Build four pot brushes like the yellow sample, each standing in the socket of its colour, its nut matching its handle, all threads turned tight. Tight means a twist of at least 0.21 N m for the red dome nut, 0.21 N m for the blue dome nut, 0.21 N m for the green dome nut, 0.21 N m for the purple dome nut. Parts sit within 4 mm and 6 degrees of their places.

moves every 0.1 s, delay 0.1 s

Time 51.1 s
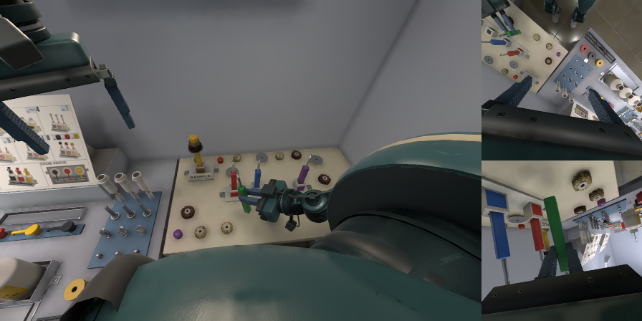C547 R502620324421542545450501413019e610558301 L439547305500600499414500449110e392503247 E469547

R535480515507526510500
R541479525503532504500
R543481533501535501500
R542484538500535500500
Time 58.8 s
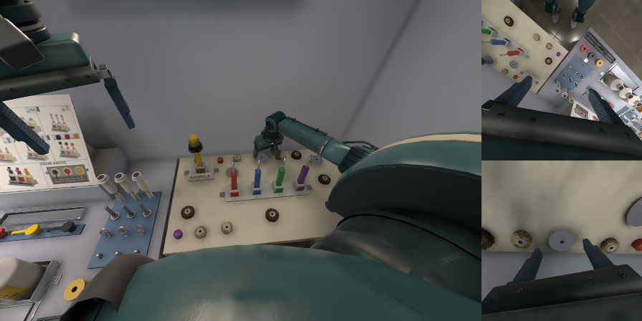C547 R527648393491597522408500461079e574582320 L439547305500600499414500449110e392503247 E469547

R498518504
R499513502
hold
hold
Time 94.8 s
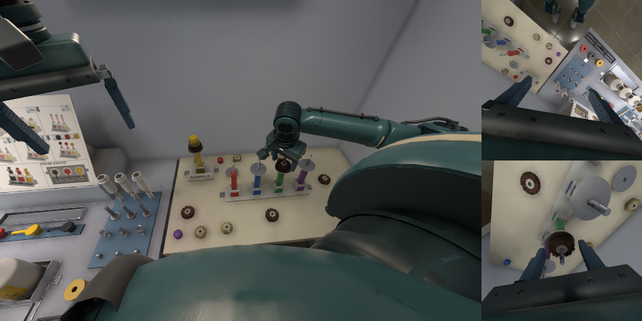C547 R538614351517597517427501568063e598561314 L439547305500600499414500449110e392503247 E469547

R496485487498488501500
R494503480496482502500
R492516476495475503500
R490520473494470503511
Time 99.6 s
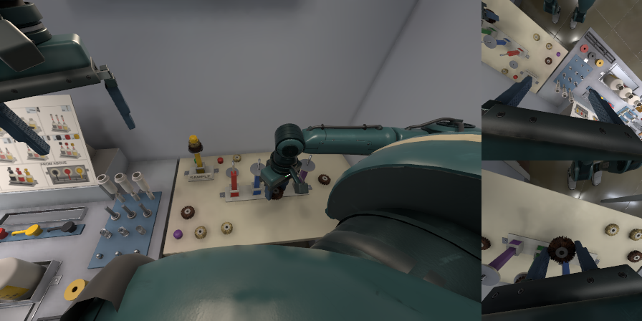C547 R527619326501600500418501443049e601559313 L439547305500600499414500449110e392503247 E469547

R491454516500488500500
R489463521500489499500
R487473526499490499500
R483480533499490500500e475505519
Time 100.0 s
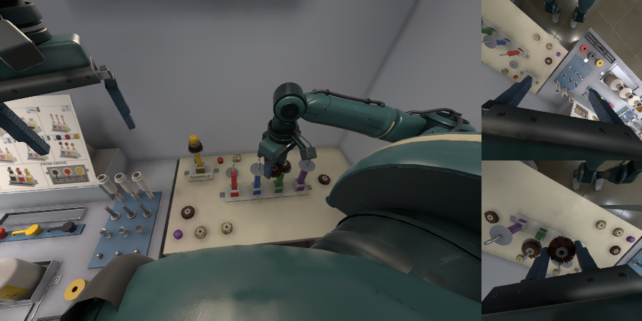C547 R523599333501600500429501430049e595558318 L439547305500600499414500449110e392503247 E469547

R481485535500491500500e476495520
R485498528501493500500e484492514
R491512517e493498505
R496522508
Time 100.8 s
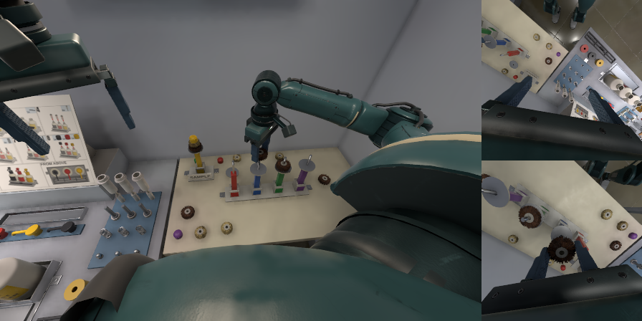C547 R515602348502600499440500420049e585559326 L439547305500600499414500449110e392503247 E469547

hold
hold
hold
R501501500
R501503500
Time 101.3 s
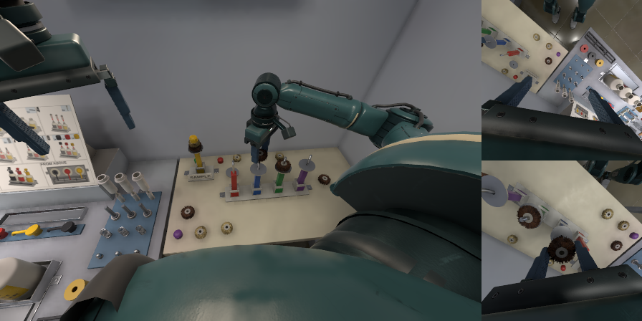C547 R515603348501600499440500420049e585560326 L439547305500600499414500449110e392503247 E469547

R500505500
R500507500
R500508500
R500507500
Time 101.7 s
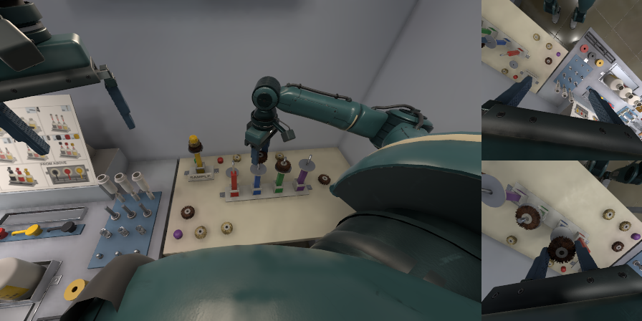C547 R516605348501600499440500420049e586560325 L439547305500600499414500449110e392503247 E469547

R500504500
hold
hold
R500504500
R500509500
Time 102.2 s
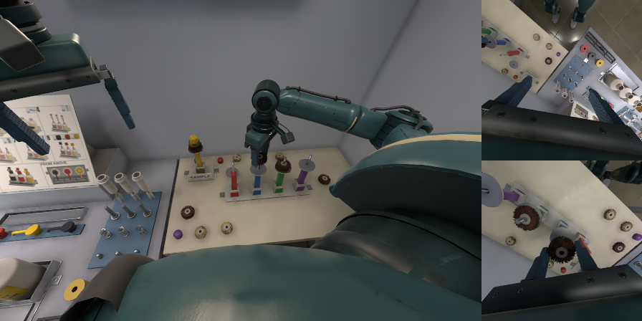C547 R516607348501600499440500420049e586561325 L439547305500600499414500449110e392503247 E469547

R500515500
R500518500
R500518501
R500516501
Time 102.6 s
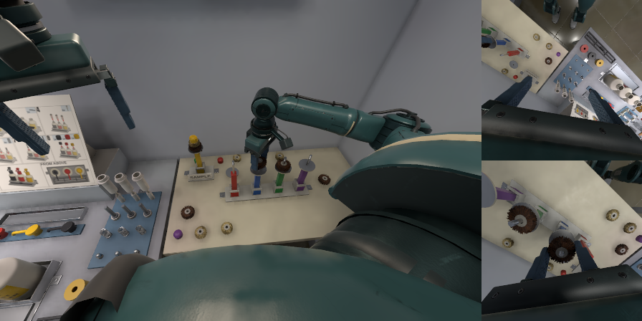C547 R516613348502600499440500420049e586562324 L439547305500600499414500449110e392503247 E469547

R500511500
R500506499500500501514
R499502500
R500501500
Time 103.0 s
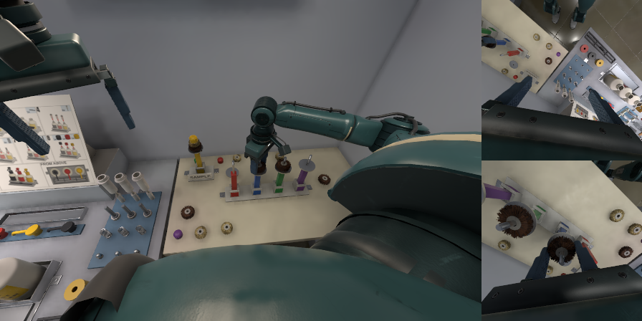C547 R516618348501600499440500420049e586564323 L439547305500600499414500449110e392503247 E469547

hold
R500500500
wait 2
R500495500
R500489500
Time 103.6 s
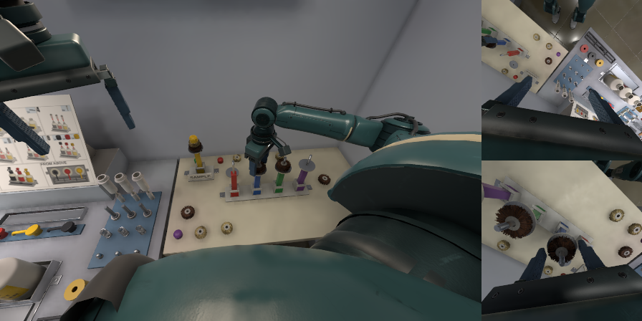C547 R516618349501600499440500420063e586564323 L439547305500600499414500449110e392503247 E469547

R500476499
R498465497
R495458492500499499500
R490461485500498499503
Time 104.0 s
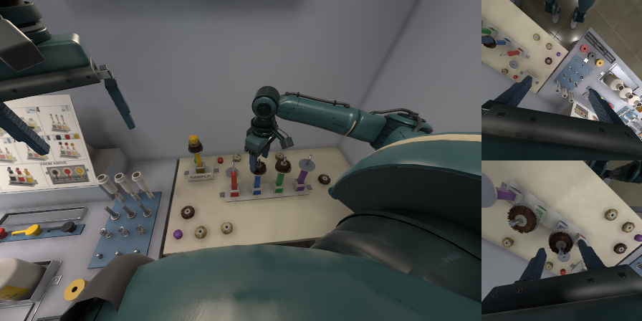C547 R515608348500600499440500420063e586561324 L439547305500600499414500449110e392503247 E469547

R483474476e486496510
R477488468500498500500e483495511
R473496463500498500500e480496512
R471500460499498500500e474498513
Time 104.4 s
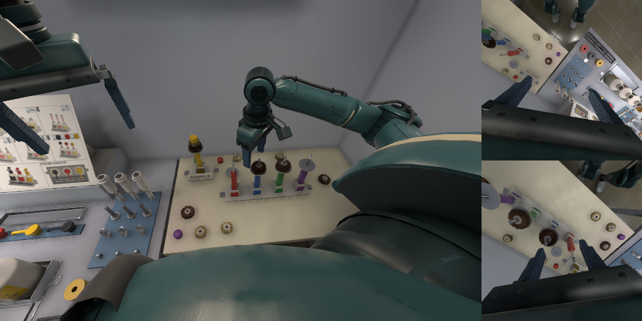C547 R509597339501600500442501419066e580559329 L439547305500600499414500449110e392503247 E469547

R473512462499498500500e473508509
R476524467500497500500e474516504
R479535472e479521500
R482541475499498500500
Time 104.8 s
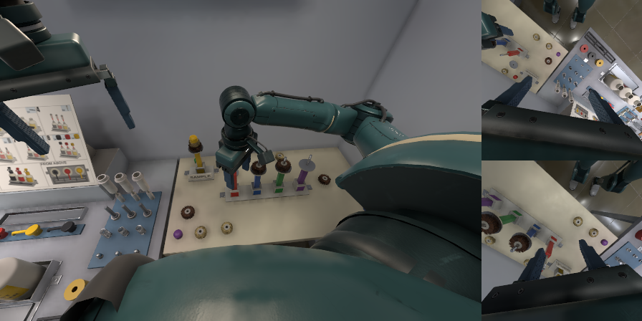C547 R497601323502600500445501417066e569562333 L439547305500600499414500449110e392503247 E469547

R484544478499497501500
R486546482500497501500
R490546487
R493544490500499500500
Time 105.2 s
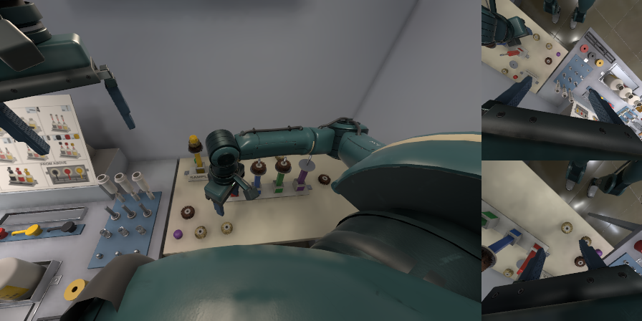C547 R490620314502600500448501415066e562572330 L439547305500600499414500449110e392503247 E469547

R496536494
R498528497
R499516500
R500508500
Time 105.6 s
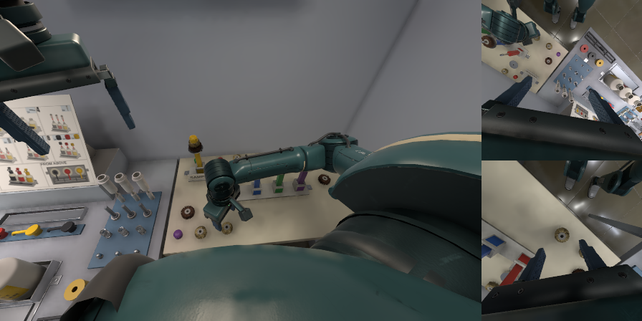C547 R488636311502600500449501414066e560579327 L439547305500600499414500449110e392503247 E469547

hold
hold
hold
R500505500
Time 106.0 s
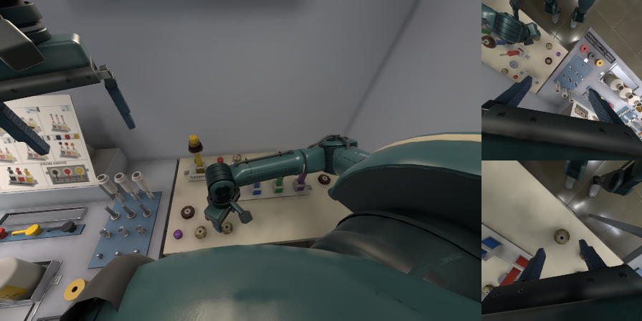C547 R488638311502600500449501414066e561580326 L439547305500600499414500449110e392503247 E469547

R500513500
R500522500
R500527500
R500529500
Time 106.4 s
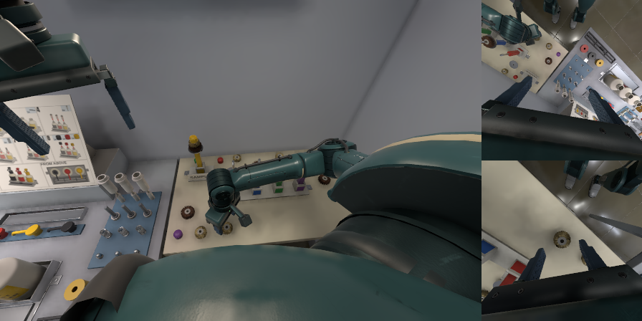C547 R488645311502600500449501414066e561581325 L439547305500600499414500449110e392503247 E469547

R500526500
R500520500
R500512500e499501500
R500506500
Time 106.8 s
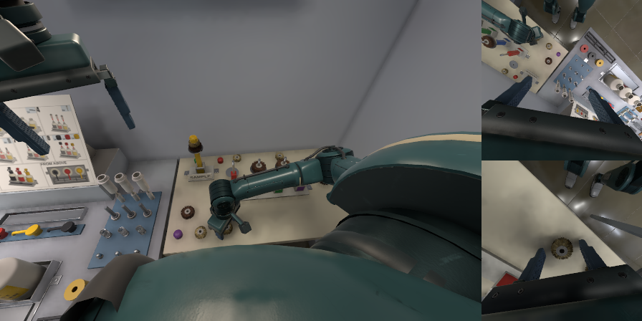C547 R488655311502600500449501414066e560585323 L439547305500600499414500449110e392503247 E469547

hold
hold
R500500500500500500461
hold
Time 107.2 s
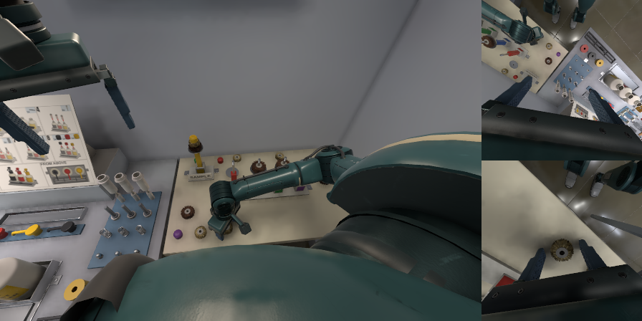C547 R488655311502600500449501414064e560585323 L439547305500600499414500449110e392503247 E469547

hold
hold
hold
hold
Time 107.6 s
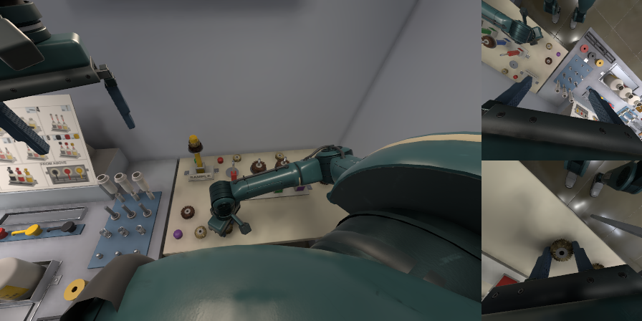C547 R488656311502600500449501414040e560585323 L439547305500600499414500449110e392503247 E469547

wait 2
R500495500
R500488501
R502474503500498500500
R506462507500495500500
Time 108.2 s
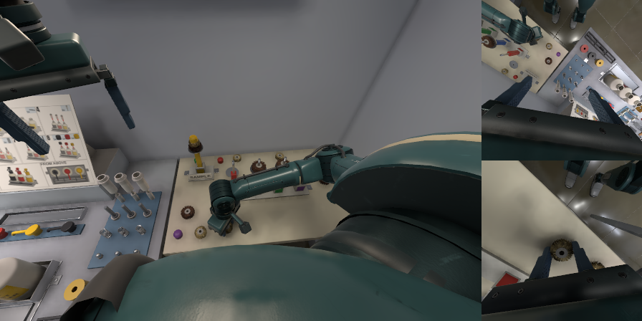C547 R488653311501600500449501414040e560584324 L439547305500600499414500449110e392503247 E469547

R511456515500488500500
R516457521500481500500
R520458527500476500500
R522459530500473499500
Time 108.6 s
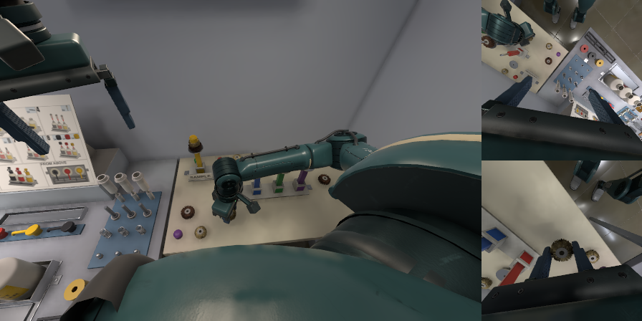C547 R492636317501600500464500407040e566575328 L439547305500600499414500449110e392503247 E469547

R522459531500472499500
R522460531500472500500
R523460531500472500500
R522461530500473499500
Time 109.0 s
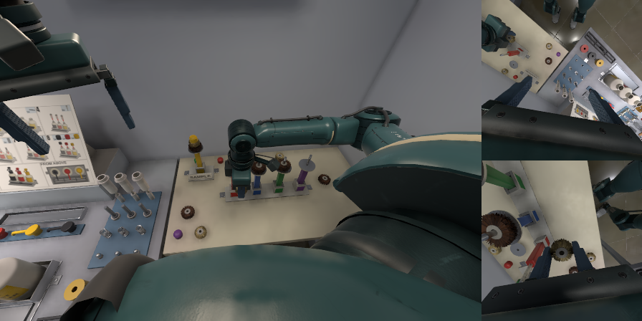C547 R502618330501600500504500400040e577561330 L439547305500600499414500449110e392503247 E469547

R522460531500473499500
R522462530500475500500
R519474526500484500500
R515488520500491500500
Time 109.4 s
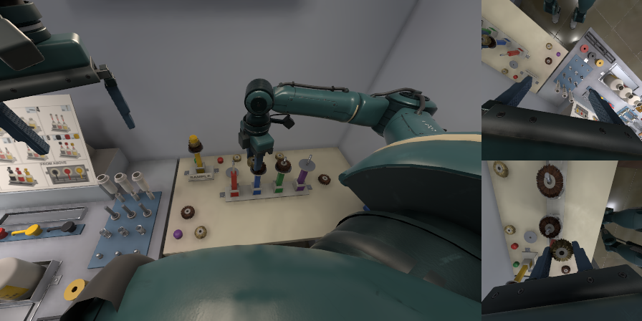C547 R511601342501600500541499409040e585551328 L439547305500600499414500449110e392503247 E469547

R509503513
R504513507
R501514503
R500509501
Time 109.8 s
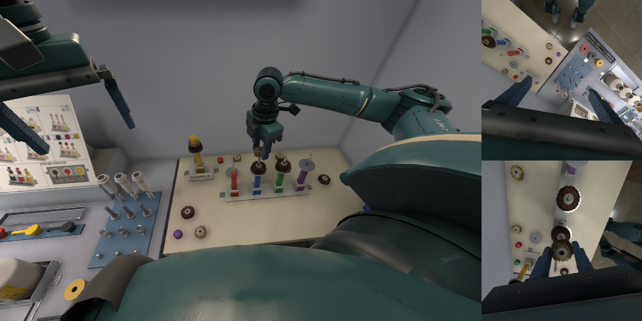C547 R516601348501600499548499412040e587550327 L439547305500600499414500449110e392503247 E469547

hold
hold
hold
R500502500
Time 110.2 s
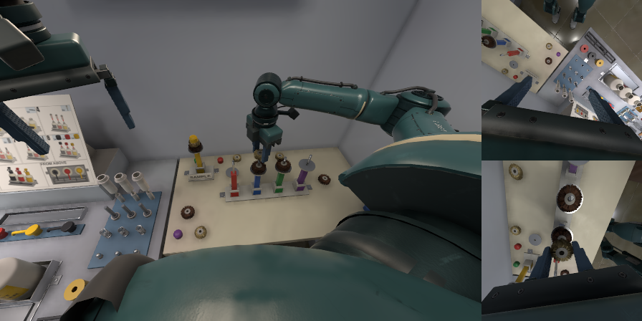C547 R516603349501600499548499412040e587551327 L439547305500600499414500449110e392503247 E469547

R500503500
R500505500
R500507500
R500508500
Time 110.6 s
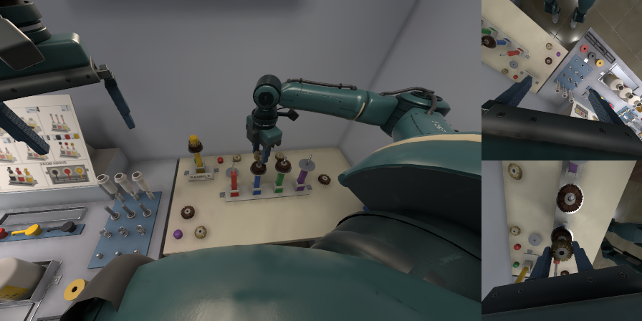C547 R516604349501600499548499412040e587551327 L439547305500600499414500449110e392503247 E469547

R500507500
R500504500
hold
hold
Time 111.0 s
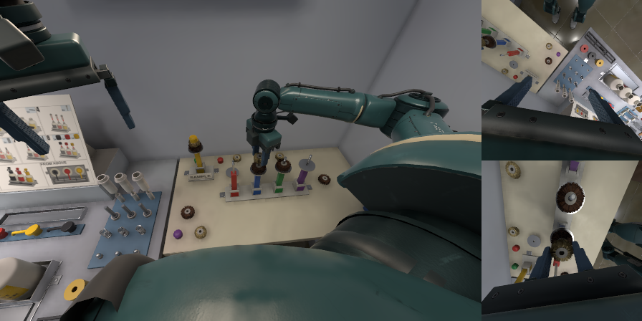C547 R516607349501600499548499412040e587552326 L439547305500600499414500449110e392503247 E469547

R500504500
R500508500
R500512500
R500513500e499502500
R500511500e498499501
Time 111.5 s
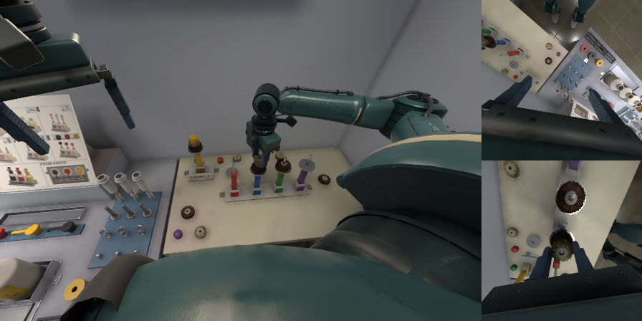C547 R516610349501600499548499412040e587553326 L439547305500600499414500449110e392503247 E469547

R500507500500500500514
hold
hold
hold
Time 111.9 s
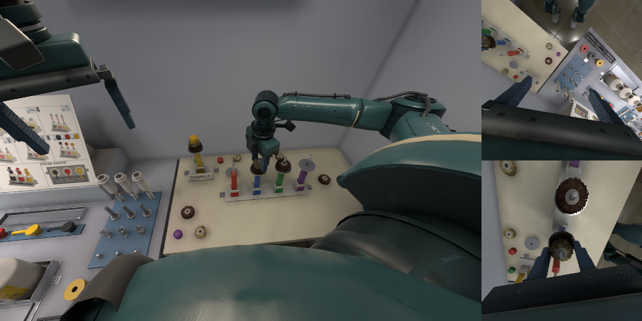C547 R516613349501600499548499412049e587553326 L439547305500600499414500449110e392503247 E469547

hold
hold
R500496500 L500500500500500500464
R500489501 L500503501
R499475501 L499518502500499500500
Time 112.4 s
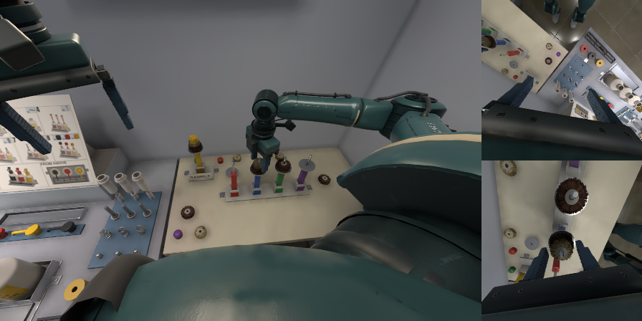C547 R516612349501600499548499412054e587553326 L439547305500600499414500449101e392503247 E469547

R498463503500499500500 L498535504499497500500
R495460507499498501500 L497547504497489498500
R491468513498497503525 L498549504496481496500
R483484525497496504500 L499549504495474495500e494522505
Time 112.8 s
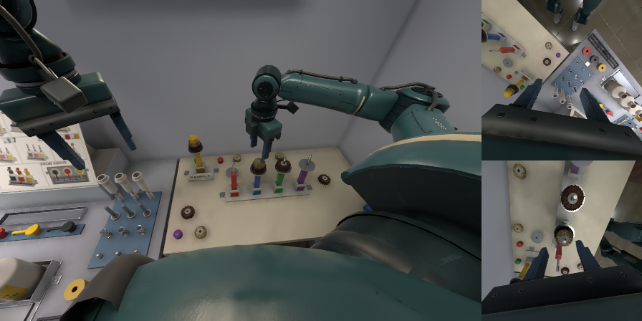C547 R514598351499600499550499413054e586550328 L439562306502600496420500440074e391509249 E469547

R476500535497495505500 L499546504495470494500e495520504
R474511537497495505500 L500544504495468492500e493521501
R476518534497495505500 L500543504496468492500
R480531528497495505500 L500543505497468491500
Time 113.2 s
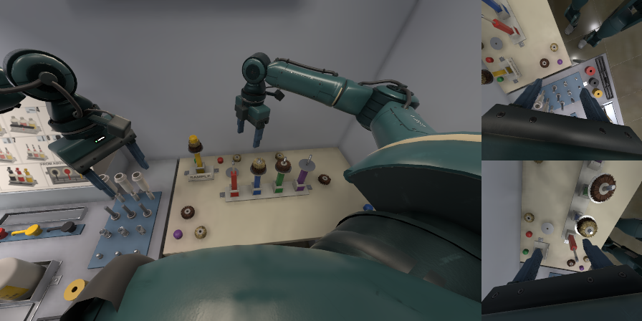C547 R505598365493599493556498417079e577551332 L439582308515599492454500411074e388518251 E469547

R483543523497495505500 L500543506498468491500
R486550519497494505500 L500544506499468491500
R487552515497494506500 L501543506500468491500
R489551510497496505500 L501542507501468491500
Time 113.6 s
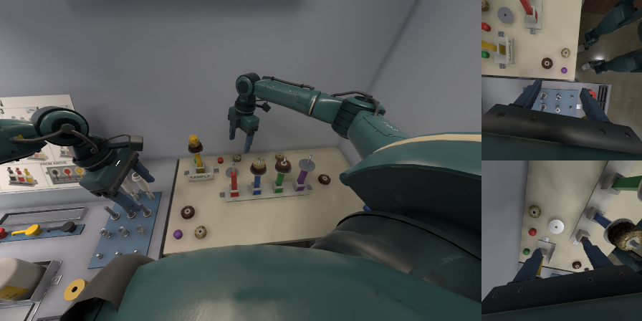C547 R498616374486598486563498422079e566558335 L439601310529596499499499400074e384530249 E469547

R490549505498497503500 L502543509502468491500e493522492
R492541501e489511497 L504543511504468491500e496520495
R495531499500499501500e490510498 L507543513505469492500
R497518499 L510543514504474493500
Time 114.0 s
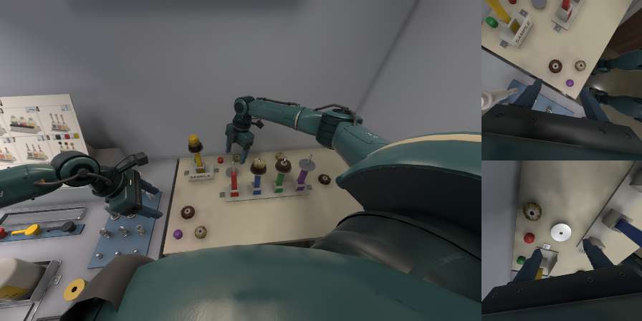C547 R495634376483597483566498425079e558565334 L441619314538591518545499411074e381539246 E469547

R499509499 L512541514503481495500
R500504500 L511535512502489498500
L508525509
L505515506501499500500
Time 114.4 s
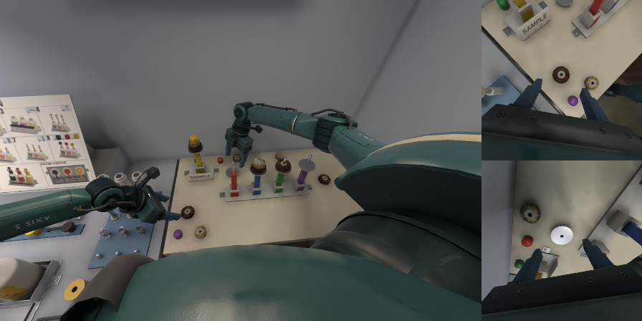C547 R494638375482597483566499425079e556568334 L446635319537588530565498424074e385549250 E469547

L502507503
hold
hold
hold
R499505499
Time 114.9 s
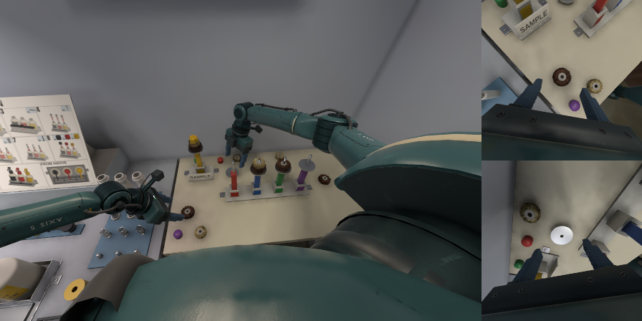C547 R494638375482597483566499425079e556568334 L447638320537587531566499425074e387552251 E469547

R498512498
R496521497
R495527496
R496528495
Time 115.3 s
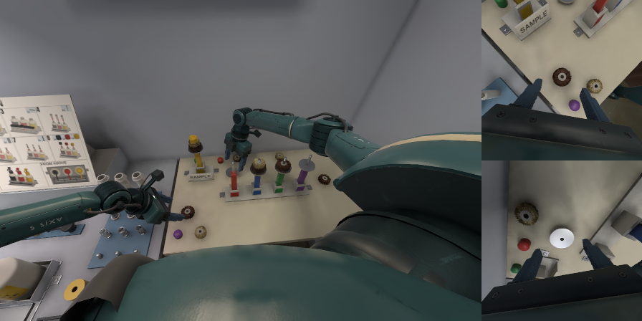C547 R493644374482597483566499425079e554570333 L447638320537587531566499425074e387552251 E469547

R496526496
R497520497
R498513498
R499506499
